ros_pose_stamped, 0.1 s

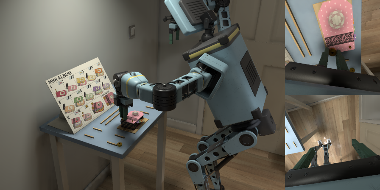R 439 -305 286, 0 0 -100, 0 -100 0, 110. L 415 447 68, -1 0 -100, -90 45 0, 21. Base. Camera -253 1552 813, 41 -80 -44, -89 -45 0
right_pose: {position: {x: 0.4386, y: -0.3051, z: 0.2860}, orientation: {x: 1.000, y: 0.000, z: 0.000, w: 0.000}}
right_gripper: {position: 0.1100}
left_pose: {position: {x: 0.4151, y: 0.4468, z: 0.0684}, orientation: {x: 0.526, y: -0.850, z: -0.001, w: 0.003}}
left_gripper: {position: 0.0214}
base: {forward: 0.0000, left: 0.0000, turn_left: 0.000}

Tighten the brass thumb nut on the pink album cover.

right_pose: {position: {x: 0.4387, y: -0.3049, z: 0.2863}, orientation: {x: 1.000, y: 0.000, z: 0.000, w: 0.000}}
left_pose: {position: {x: 0.4152, y: 0.4469, z: 0.0677}, orientation: {x: 0.292, y: -0.956, z: -0.001, w: 0.003}}
left_gripper: {position: 0.0124}
base: {forward: -0.0001, left: -0.0002, turn_left: 0.000}
